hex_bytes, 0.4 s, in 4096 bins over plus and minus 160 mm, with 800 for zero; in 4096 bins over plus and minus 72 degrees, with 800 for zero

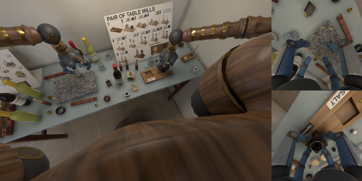R 243 702 507, 3 100 -1, -34 2 94, 50, tips 0 -36 178, 35 0 179, 0 34 178, -34 0 178. L -384 599 402, 0 100 0, 39 0 -92, 70, tips 0 45 179, 45 0 179, 0 -45 179, -45 0 179. Base. Camera 1618, 0 92 38, 100 0 0

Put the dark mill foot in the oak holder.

7F97FF8127F680A800D168008008008008008008008008008008008008017FC802800800800A46800800800800800800800800800800800800800800800
